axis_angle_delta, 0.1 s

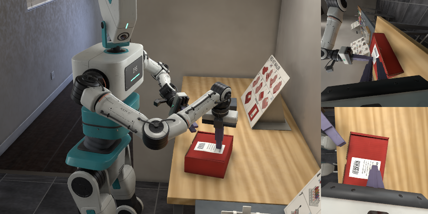R 509 -20 86, 0 26 -97, 100 -1 0, 0. L 387 56 110, 65 -69 -32, -31 14 -94, 14. Base. Camera 685 -1436 830, -26 89 -38, 96 29 1

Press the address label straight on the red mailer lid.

right position: -1.4 -0.1 0.5; rotation: -0.21 0.98 -0.06 0.2
left position: 0.4 4.2 1.4; rotation: 0.00 0.00 -1.00 3.5; gripper: 4.3
base: 0.0 0.0 0.0
